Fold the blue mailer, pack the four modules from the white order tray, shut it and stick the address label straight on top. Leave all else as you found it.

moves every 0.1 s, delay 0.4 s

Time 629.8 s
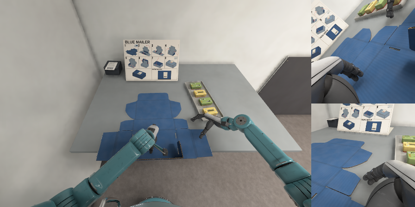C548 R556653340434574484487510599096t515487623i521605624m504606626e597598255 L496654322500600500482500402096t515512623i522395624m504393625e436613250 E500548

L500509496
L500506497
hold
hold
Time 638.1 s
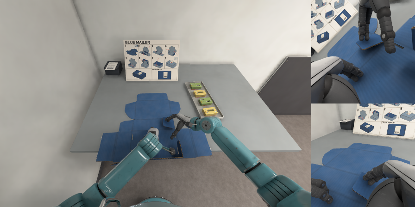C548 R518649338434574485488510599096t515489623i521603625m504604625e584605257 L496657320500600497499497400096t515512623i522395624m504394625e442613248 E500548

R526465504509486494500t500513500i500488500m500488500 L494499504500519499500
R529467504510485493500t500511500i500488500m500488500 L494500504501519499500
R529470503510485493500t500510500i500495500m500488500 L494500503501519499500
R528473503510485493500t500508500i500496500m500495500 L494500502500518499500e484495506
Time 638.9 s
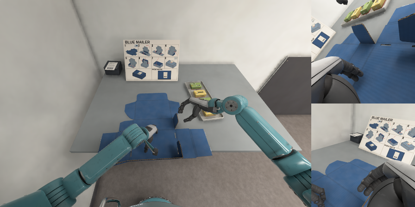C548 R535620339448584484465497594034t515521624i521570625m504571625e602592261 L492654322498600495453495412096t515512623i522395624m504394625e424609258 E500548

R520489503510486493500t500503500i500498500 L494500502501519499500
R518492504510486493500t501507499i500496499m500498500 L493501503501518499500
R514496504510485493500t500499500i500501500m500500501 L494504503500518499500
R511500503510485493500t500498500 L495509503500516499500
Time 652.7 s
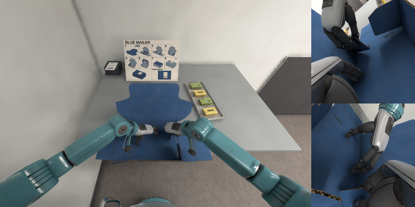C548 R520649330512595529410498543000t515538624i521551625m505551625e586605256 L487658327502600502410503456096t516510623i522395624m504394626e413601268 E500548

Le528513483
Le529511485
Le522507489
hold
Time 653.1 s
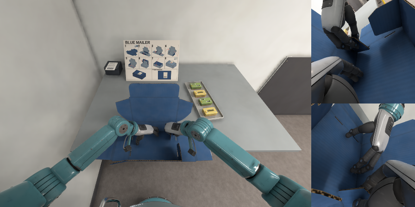C548 R520649330512595529410498543000t516538624i521551625m505551625e586605256 L487658327502600502410503456096t515510623i522395624m504394626e419606262 E500548

hold
hold
hold
hold
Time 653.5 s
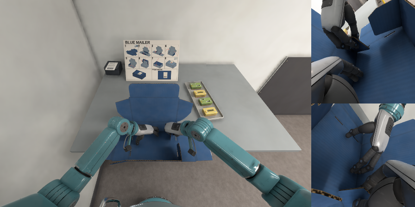C548 R520649330512595529410498543000t516538624i521551625m505551625e586605256 L487658327502600502410502456096t516510623i522395624m504394625e429611256 E500548

R501509501t506523490i499486494m500490495 L495493494t499488503i499510502m500508501e488498503
R501512501t507528487i498483492m500489494 L494472490497498503500t500489502m500513501e483497503
R501514500 L495458490497493500500m501511500
R502514500m501491495 L494459487496487497500i500504500m500504500
Rt504527487m502493497 L492464485496484495500t500499499m500502499
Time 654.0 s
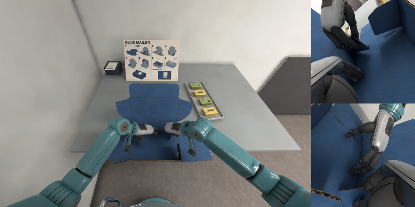C548 R520649330512595529410498543000t516538624i521551625m505551625e586605256 L487658326501600502410502456096t515509623i522395624m503393625e430611256 E500548

R503510501 L491469484496483494500i500503500m500502500
L489475482496483494500t500495500m500503500
Rm500491495 L488481479496483494500t499500500i500501500m500501500
L486489478496484494500t500501500
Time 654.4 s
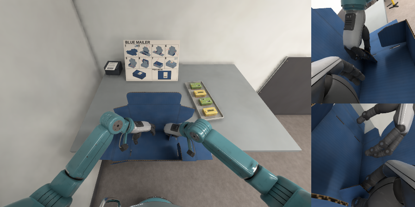C548 R519651330512595529410498543000t518539623i524552626m504549624e585605256 L484640320504600497418502443077t516499625i521406626m504407625e423611252 E500548

Rt502527487m501492496 L484496477496484495500m500499500
Rm503494497 L482504478496484495500
R503509501 L480510479496484494500e499499456
Rm501492496 L478516483496484494500
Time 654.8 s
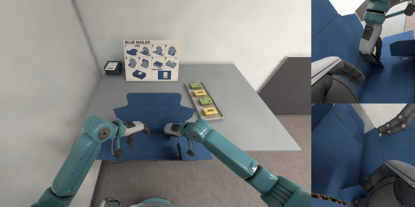C548 R520651330512595529410498543000t518539623i524552626m503548624e585605256 L480632312513599495432505426073t515497624i521408626m504409625e422613244 E500548

L476521487496484494500
L475525492496484494500
L474527496496484494500
L473527501496484494500
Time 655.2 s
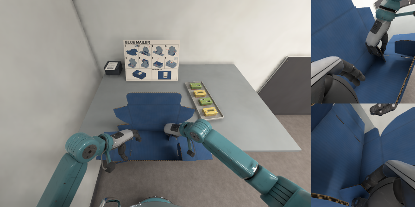C548 R520651330512595529410498543000t518539623i524552626m504549625e585605256 L471635302524597493455505411075t515498624i521408626m504408625e420613222 E500548

Rt502527487i495481491m502493496 L472528506496484494500
L472527510497483494500
L474524514497484495500e500500500
L484512523498490497500e492503516
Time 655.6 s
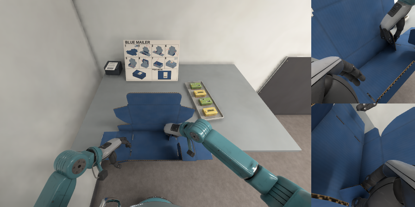C548 R520651330512595529410498543000t518539623i524552626m503549624e585605256 L462644299533594494474503404075t515498624i521408626m504408625e420611212 E500548

L496500532
L507494536
Rt501527487i496480490m501492496 L514495534
L522496529e505505530
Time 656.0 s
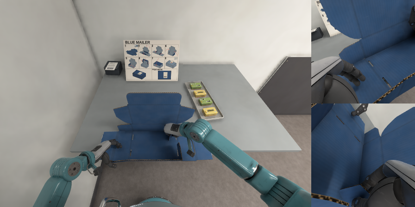C548 R520651330512595529410498543000t518539623i523552626m504549624e585605256 L451654306542591499497500400075t515498624i521408626m504408625e419610211 E500548

L528497523e505503525
L533499515e505502519
Rt501526487i499479489 L536501506e503501512
L535504496t502498501e504501503
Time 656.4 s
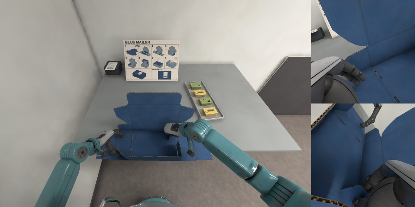C548 R520651330512595529410498543000t517539623i521552626m505549625e585605256 L456651319542591499497500400076t514499624i521408626m504408625e421613225 E500548

L532505489e504501496
L528507480t503499501e503500488
L522508476t503500500e504500482
L513506483
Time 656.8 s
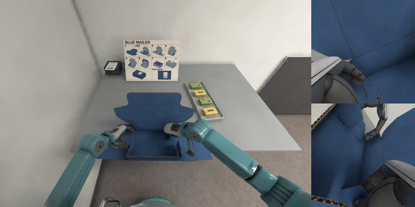C548 R520651330512595529410498543000t517539623i520552625m505549625e585605255 L470652322542591499497500400076t514499624i521408626m504408625e423614231 E500548

L502501495
L482494510t500503500
L463488520t500503500
L452486521t499503499
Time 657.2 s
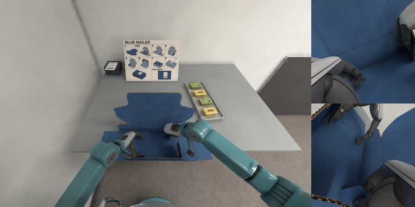C548 R520651330512595529410498543000t517539623i520552625m505549625e585605256 L479654314542591499498500400073t516496625i521408626m504408625e424614225 E500548

L453488517t499501500
L470493510t499500500
Rt500526488 L488498505
hold
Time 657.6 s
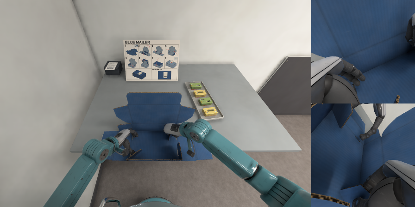C548 R520651330512595529410498543000t517539623i520552625m505549625e585605256 L469651318542591499498500400075t517498625i521408626m504408625e419613228 E500548

hold
hold
hold
L501501501
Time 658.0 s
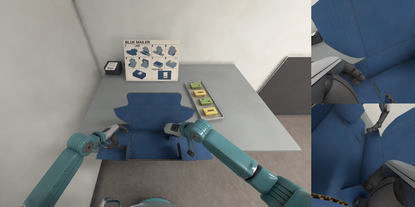C548 R520651330512595529410498543000t517539623i520552625m505549625e585605256 L459648322542591499497500400076t516499625i521408626m504408625e409610231 E500548

L501502501
hold
hold
hold
L478500502
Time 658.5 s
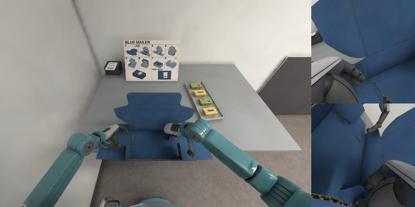C548 R520651330512595529410498543000t517539623i520552625m505549625e585605256 L459648322542591499497500400076t516499625i521408626m504408625e409610231 E500548

L456500503
L448501509
L456501518
L474500535
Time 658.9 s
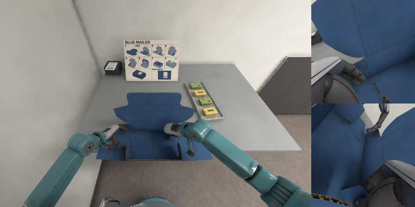C548 R520651330512595529410498543000t517539623i520552625m505549625e585605255 L458648322542591499497500400076t516499625i521408626m504408625e409610231 E500548

L493500545
L512500532
Rt499526488 L524500511
L530501499
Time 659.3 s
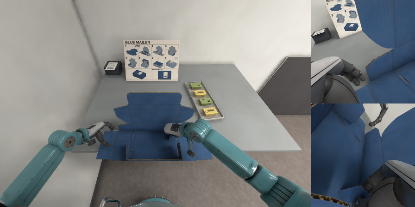C548 R520651330512595529410498543000t516539623i520552625m505549625e585605256 L439649330542591499497500400076t516499625i521408626m504408625e397604237 E500548

L529501495
L518501484
L507501471
L505500465
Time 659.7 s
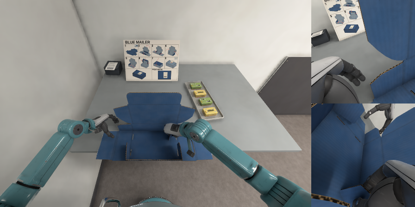C548 R520651330512595529410498543000t516539623i520552625m505549625e585605255 L445648337542591499497500400076t516499625i521408626m504408625e402605245 E500548

L511500467
L521501476
L530501484i501502500
L536500492
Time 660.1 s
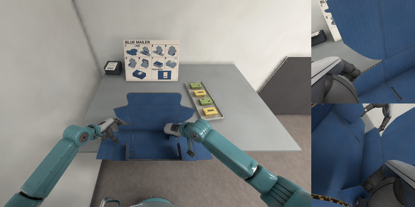C548 R520651330512595529410498543000t516539623i520552625m505549625e585605255 L451649329542591499498500400076t516499625i521407626m504408625e405607239 E500548

L538500497i501502500
L539500500i502501500
L541501501
L538500507
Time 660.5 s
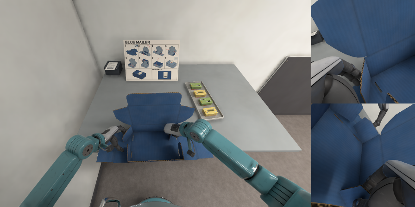C548 R520652330512595529410498543000t516539623i520551625m505549625e585605255 L460649319542591499498500400076t516499625i520408626m504408625e408609230 E500548

L534500511i501499500e523504516
L521500509i500499500e512502513
R501507499 L505501503t500499499i499499500e500500504
R501503499 L481501494
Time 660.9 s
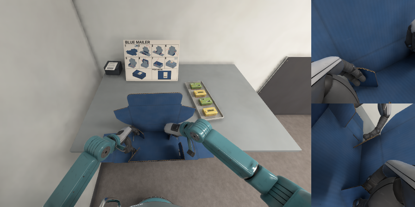C548 R520652330512595529410498544000t515539623i520551625m505549625e585605256 L476649319542591499498500400075t515499625i521410626m504408625e419613230 E500548

R501499500 L460501487
R500495501 L449500489t500501500
R500492501 L447500494
R500495501 L447498495500500498500
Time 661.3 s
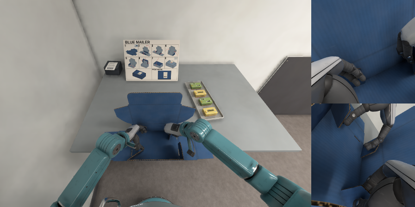C548 R520651330512595529410498544000t515539623i520552625m505549625e585605255 L482648321542591499498500400074t515497624i521409626m504409625e425614234 E500548

Ri499480490m499489493 L447496493500500496500
L447494489500500493500
Rm501489494 L449493484500500491500
Ri499481491m503492496 L458497473500500490500
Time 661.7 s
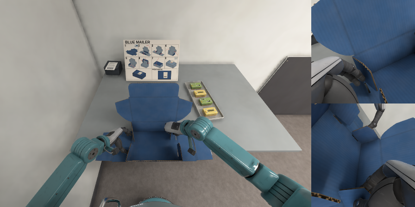C548 R520649330512595528410499544000t514539623i520551625m505551626e586604256 L461648317542591499498500400075t515498624i521409626m504408625e410610228 E500548

L468502462500499491500
Rm502490494 L475507454501499491500
L479510451501499491500e479461470
L479512451500499491500e497476464
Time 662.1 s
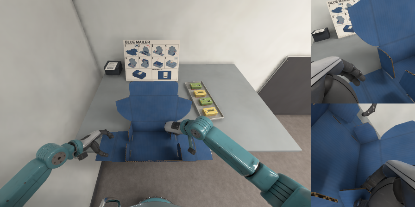C548 R520649330512595527410499543000t514539623i520551625m502551626e586604256 L440646311552586499498501400075t515498624i521408626m504408625e390598222 E500548

L480511454500499492500
L488506470501499495500
L497502489501500498500
hold
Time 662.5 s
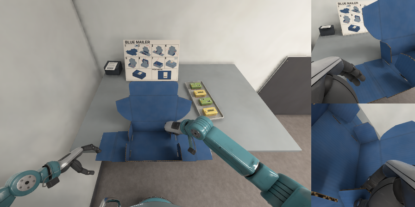C548 R520649330512595527410499543000t514539623i520551625m503551626e586604256 L429648293562578501499502400075t515498624i521409626m504408625e378581209 E500548

hold
L500500500
L500501499t500501500i500499500m500499500
L497516496500499498500t500507500i500493500m500493500
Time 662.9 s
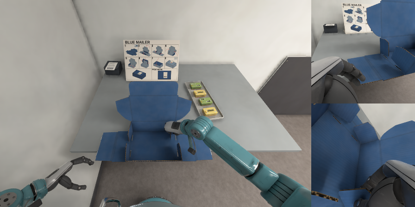C548 R520649330512595527410499543000t514539623i520551625m503551626e585604257 L425650283567574503500503400075t515498624i521409626m504408625e383580196 E500548

L494534492500499497500t500511500i500488499m500488500
L496539496500499496500t500512499i500489499m500488500
L499533506500499497500
Rt502525489i499481490m502489494 L502519517i500498499
L504506523i500499500
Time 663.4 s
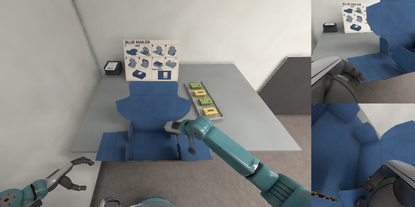C548 R520649330512595527410499544000t514539623i520551625m503551626e586604256 L424655282568573503501503400084t515503624i521403626m504404626e389586196 E500548

L505490516501499500500
Rt502526488i498482491 L505475505503499499500e490489494
L507469499506499499500
Ri498483492 L510469501508499499500
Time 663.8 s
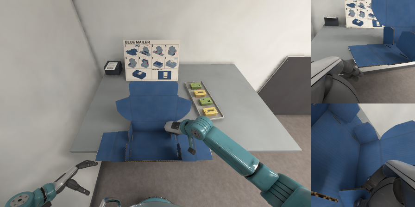C548 R520649330512595527410499544000t514539623i521550625m502551626e585604256 L424666285571571503502503400096t515512623i521395624m504394626e394594202 E500548

L514471504511499498500
L517472506513499497500
L521475507514498497500i501499500
L524478508514498497500
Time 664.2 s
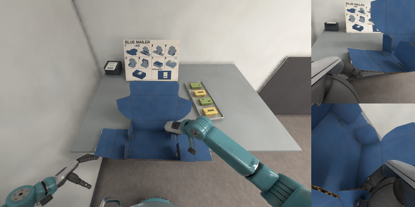C548 R520649330512595527410499544000t514539623i522550625m502551626e586604257 L426657288571570507503507400096t515512623i521394624m504394626e391591199 E500548

Rt502526488i498482490 L526481508514499497500i502499500
L527483508513499497500
L528486509513499497500
L530489509513499497500
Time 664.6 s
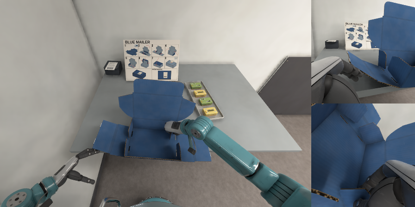C548 R520648330512595527410499544000t514539623i521551625m502550626e586604256 L433646290573565520506524403096t515512623i520394624m504394626e398592193 E500548

Ri498483492 L531492508512499498500e534513503
L531494507512499498500e525509504
Ri498482491 L530496507511499498500e519508505
Ri499480490 L529498507510499498500e516508507
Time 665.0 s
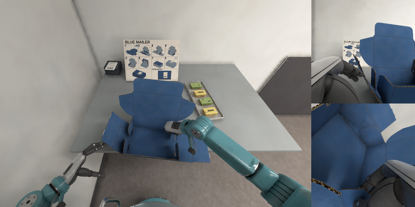C548 R520649330512595527410499544000t515538623i522551625m502550626e586604256 L446637295575556535510544411096t515512623i521394624m504394626e416600190 E500548

L525498512506500500500e501507511
Ri498482491m503490494 L519498519501502503500e486507518
R500504499i497484492m503489493 L510499515498502504500e484505515
R500508499 L504500507499501502500e492502507
